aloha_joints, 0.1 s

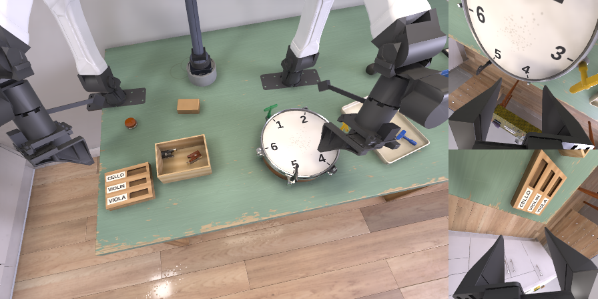R joints -9 -20 125 47 84 34, 329 -302 119, 48 2 -87, 57 75 34, 75. L joints -12 -1 111 49 71 7, 375 306 111, 40 -25 -88, -19 92 -35, 75. Camera 596 39 612, -44 1 -90, 11 99 -4
[-0.214, -0.020, 1.930, 0.860, 1.234, 0.114, 1.00, -0.162, -0.343, 2.174, 0.814, 1.469, 0.586, 1.00]

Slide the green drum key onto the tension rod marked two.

[-0.173, -0.064, 1.946, 0.909, 1.225, -0.009, 1.00, -0.162, -0.343, 2.174, 0.814, 1.469, 0.586, 1.00]
